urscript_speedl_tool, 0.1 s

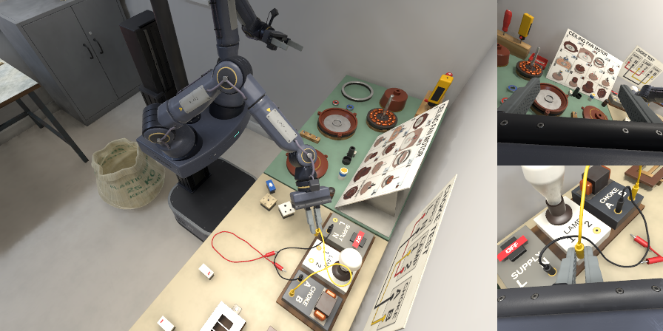R 171 782 360, 16 63 -76, -98 0 -21, 10. L 154 594 1067, 72 7 -69, -60 -43 -67, 110. Base. Camera 876, -3 79 61, 100 4 0

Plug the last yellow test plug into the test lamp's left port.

speedl(in_tool([0.033, -0.010, 0.064, 0.00, 0.00, 0.00]), a=5) # right
rq_move(255) # right
speedl(in_tool([0.000, 0.000, 0.000, 0.00, 0.00, 0.00]), a=5) # left
rq_move(0) # left
set_base([0.000, 0.000, 0.00])
